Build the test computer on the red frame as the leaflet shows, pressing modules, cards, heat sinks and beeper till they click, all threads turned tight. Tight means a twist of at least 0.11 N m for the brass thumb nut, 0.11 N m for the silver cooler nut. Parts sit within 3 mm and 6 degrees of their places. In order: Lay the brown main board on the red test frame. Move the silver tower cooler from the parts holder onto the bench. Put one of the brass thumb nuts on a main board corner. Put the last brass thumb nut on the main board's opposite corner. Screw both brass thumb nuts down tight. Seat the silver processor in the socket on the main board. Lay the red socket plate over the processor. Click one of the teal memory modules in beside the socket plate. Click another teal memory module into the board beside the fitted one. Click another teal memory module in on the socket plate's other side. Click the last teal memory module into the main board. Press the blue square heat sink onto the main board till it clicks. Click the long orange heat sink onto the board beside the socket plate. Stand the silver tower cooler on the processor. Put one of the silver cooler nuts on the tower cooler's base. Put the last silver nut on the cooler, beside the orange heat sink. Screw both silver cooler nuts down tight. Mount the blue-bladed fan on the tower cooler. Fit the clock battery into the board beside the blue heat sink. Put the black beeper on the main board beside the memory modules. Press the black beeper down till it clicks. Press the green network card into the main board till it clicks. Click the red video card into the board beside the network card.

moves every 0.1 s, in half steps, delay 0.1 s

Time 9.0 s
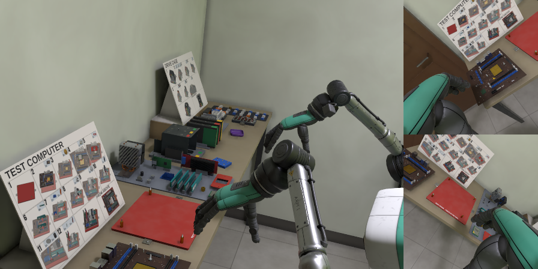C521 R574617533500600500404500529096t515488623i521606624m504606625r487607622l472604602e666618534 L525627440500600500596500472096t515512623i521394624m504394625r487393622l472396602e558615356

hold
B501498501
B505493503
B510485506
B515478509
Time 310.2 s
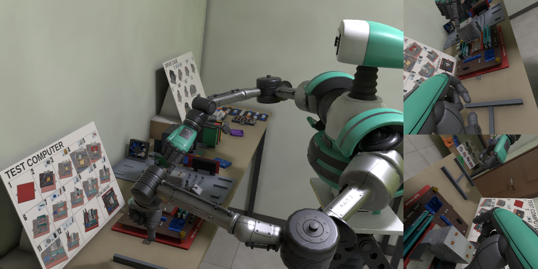C521 R491648555468594509470499404072t515488623i515605624m506544577r490541566l479539559e573595631 L483654469500600499515499401008t518470607i518436608m507456574r490459566l478461560e559610411

R500484500t500512502i500493502
R499468503t500511501i500489501
R497464509500502500500t500511500i500488501
R492470520500506500500t500509500i500489500
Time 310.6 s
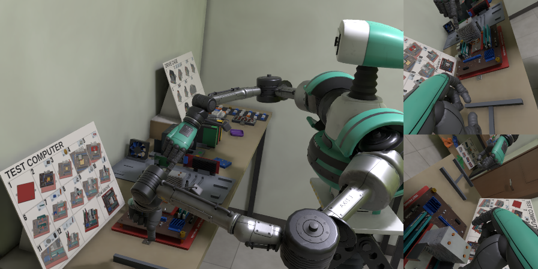C521 R491642555468594509470499405053t515501625i515594626m506544575r490541566l479539559e573594632 L483654469500600499515499401008t518470607i518436608m507456574r490459566l478461560e559610411

R485490532500508500500t500510500i500489500
R483508538500510500500t500511500i500489500
R484520540500512500500t500510500i500489500
R484524540498512501500t500509500i500489500
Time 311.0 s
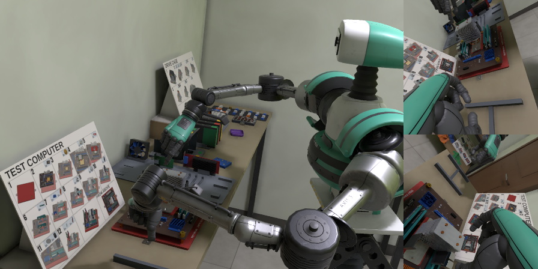C521 R488642562469594511464499407036t515512625i515581626m506544575r490541566l479539559e575594633 L483654469500600499515499401008t518470607i518436608m507456574r490459566l478461560e559610411

R485524539498512501500t500509500i500488500e512498507
R484522540501512502500t500509500i500492500
R483522538501512502500t500509500i499494500
R484526537500512500500t500504500i499496500
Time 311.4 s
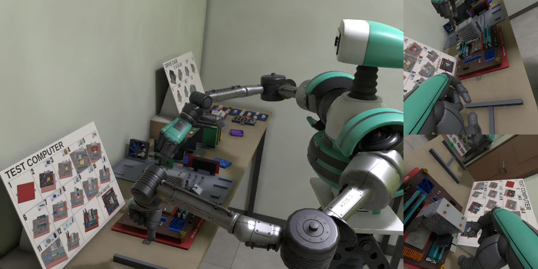C521 R484648572469594514455498411017t515524625i515569626m506544575r490541566l479539559e577594634 L483654469500600499515499401008t518470607i518436608m507456574r490459566l478461560e559610412

R483524538500512500500t500502499i500496499
R485524539500510500500t500502499i500498499
R485524539500510500500
R483524538500512500500t500501500i500501500
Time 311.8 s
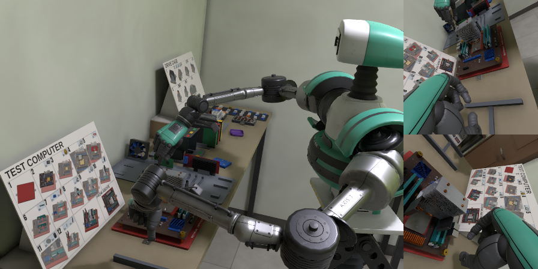C521 R481654580471594516448498415012t515527624i515565625m506544575r490541566l479539559e578595635 L483654469500600499515499401008t518470607i518436608m507456574r490459566l478461560e559610412

R484524537500512500500
R484522537499512503500
R484522540499512503500
R483524538500510500500
